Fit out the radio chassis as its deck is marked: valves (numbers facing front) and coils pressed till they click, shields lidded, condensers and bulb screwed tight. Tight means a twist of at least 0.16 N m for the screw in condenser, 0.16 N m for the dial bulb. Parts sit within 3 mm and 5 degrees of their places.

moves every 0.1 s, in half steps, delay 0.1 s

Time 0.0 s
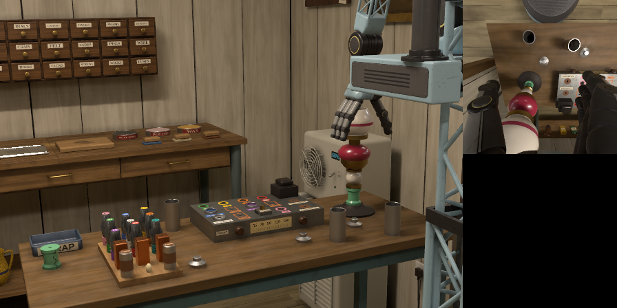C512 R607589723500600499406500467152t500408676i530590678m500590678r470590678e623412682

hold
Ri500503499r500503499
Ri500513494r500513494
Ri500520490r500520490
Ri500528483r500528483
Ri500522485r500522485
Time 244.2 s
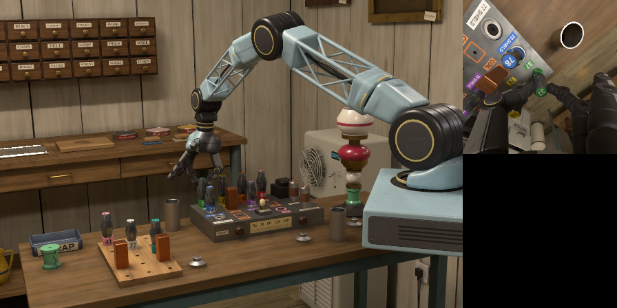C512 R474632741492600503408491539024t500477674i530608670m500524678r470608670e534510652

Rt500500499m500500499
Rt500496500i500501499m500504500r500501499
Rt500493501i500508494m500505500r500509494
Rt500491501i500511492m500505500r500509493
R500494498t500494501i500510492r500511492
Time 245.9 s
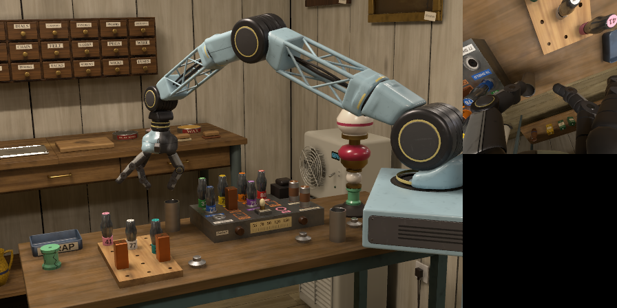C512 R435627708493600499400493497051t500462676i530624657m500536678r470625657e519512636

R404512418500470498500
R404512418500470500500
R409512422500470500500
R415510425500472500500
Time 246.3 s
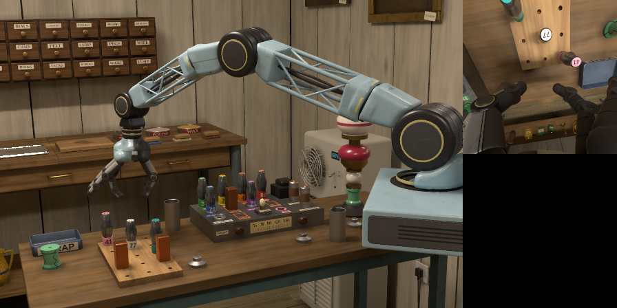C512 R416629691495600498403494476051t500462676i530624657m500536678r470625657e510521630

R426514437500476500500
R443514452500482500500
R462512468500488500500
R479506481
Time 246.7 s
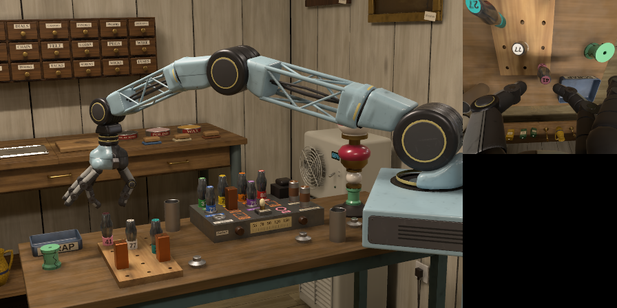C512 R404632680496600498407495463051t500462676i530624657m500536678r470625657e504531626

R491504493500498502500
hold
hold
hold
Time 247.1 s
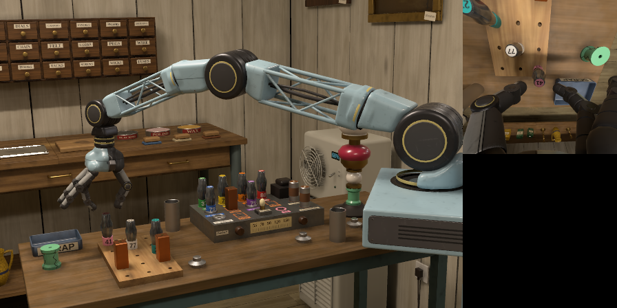C512 R403632679495600498408495462051t500462676i530624657m500536678r470625657e504532626

hold
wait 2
R500514500500500498500t500501500
R500528500498500498500t500504500m500496500
R498540500t500505500
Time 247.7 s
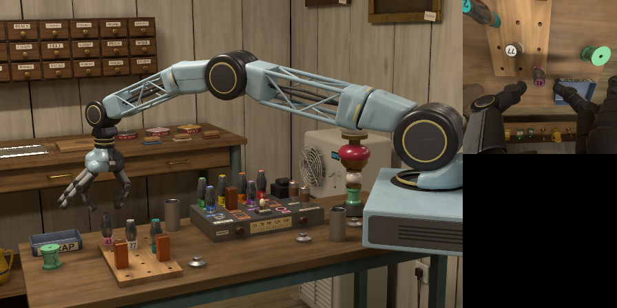C512 R403635679496600497408495462050t500463676i530624657m500536678r470625657e503534626

R500536502t500505500m500496500
R500526500t500505500m500496500
R500520500t500505500m500496500
Rt500505500m500496500
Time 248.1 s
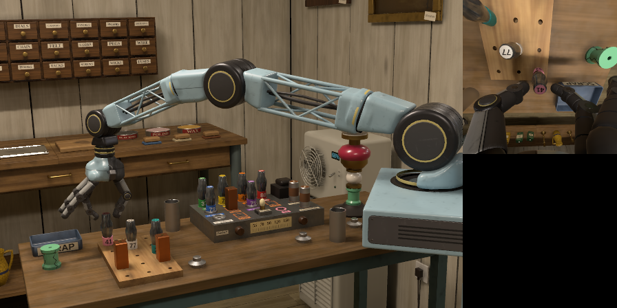C512 R403641680496600497408495462039t500469676i530624657m500531678r470625657e502539627

Rt500505500m500496500
Rt500505500m500496500
Rt500505500m500496500
Rt500505500m500496500
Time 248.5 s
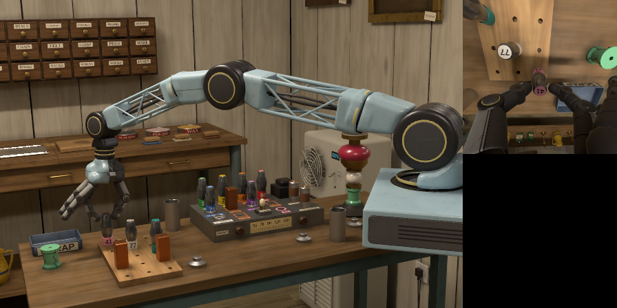C512 R403641680496600497408495462029t500474676i530624657m500526678r470625657e502539627

Rt500504500m500496500
Rt500505500m500496500
Rt500507497i500499501m500489496r500499501
Rt500523490i500494505m500464483r500494505
Rt500537479i500493506m500446464r500493506
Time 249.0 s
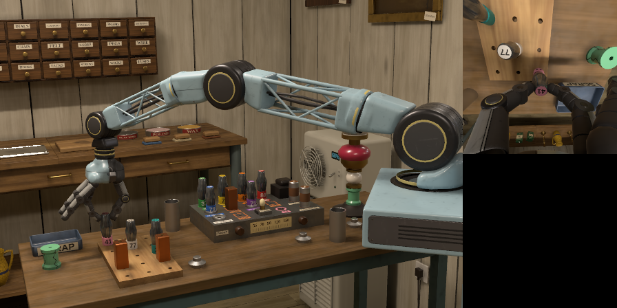C512 R403641680496600497408495462021t500478675i530623658m500523677r470623658e502539627

Rt500540476i500492506m500442459r500492506
Rt500541476i500492506m500442459r500492506
R500490500t500540477i500492506r500492506
R500480500i500492505r500492505
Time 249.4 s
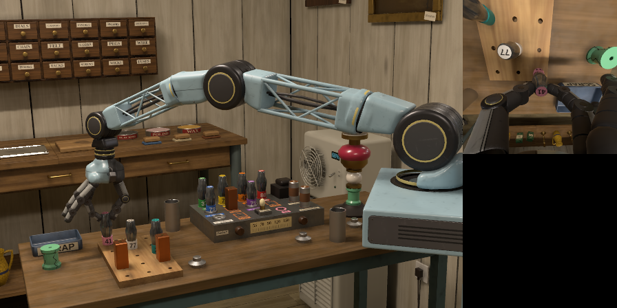C512 R403641680496600497408495462019t500480674i530613666m500522677r470613666e502539627

R500470500t500539477i500492505r500492505
R500470500i500492505r500492505
R500478500i500492505r500492505
Ri500492505r500492505
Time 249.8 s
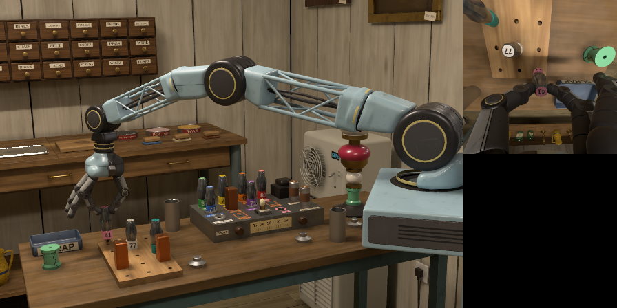C512 R403636680496600497408495462019t500480674i530604672m500522677r470604672e503536627

Ri500492504r500492504
hold
hold
R512492503i500498501r500498501
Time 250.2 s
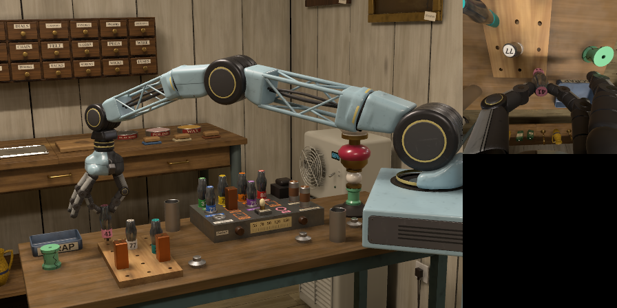C512 R403635680496600497408495462019t500480674i530596676m500522677r470596676e503536627

R529484508
R555464518
R578452527
R597440536e552388505
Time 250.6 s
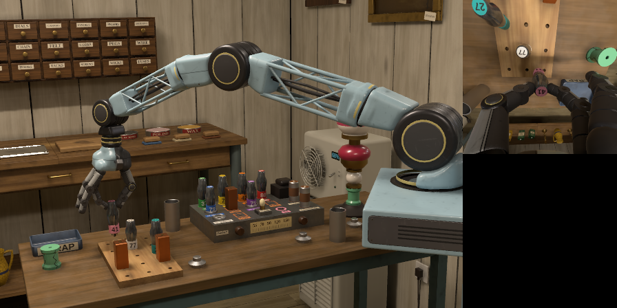C512 R412630683495600497408495462019t500480674i530595676m500522677r470595676e509521627

R605436537
R609434537
R611438539
R617454542
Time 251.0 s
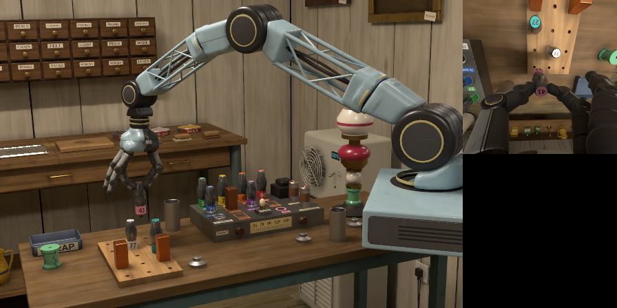C512 R434617691495600497408494462019t500480674i530595676m500522677r470595676e522500629

R621472542
R623486544500500500500
R625490544
R625494544
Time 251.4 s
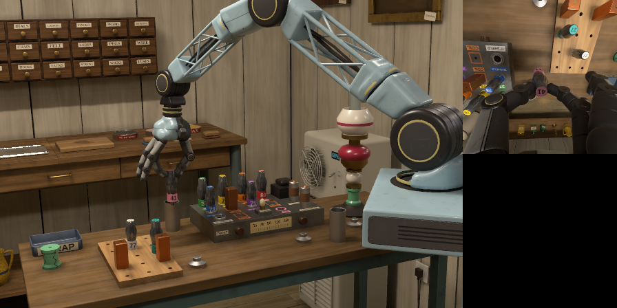C512 R459613700494600498408494462019t500480674i530595676m500522677r470595676e536486632

R625496544
R625498544
R625496544e557468514
R625496544e557472514
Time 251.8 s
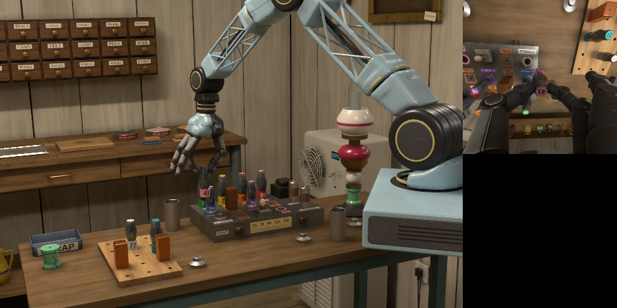C512 R484612709494600497408493462019t500480674i530595676m500522677r470595676e549478636

R625496544500502500500e559474516
R625496544e561478518
R625496544e559480520
R623498544e557484520
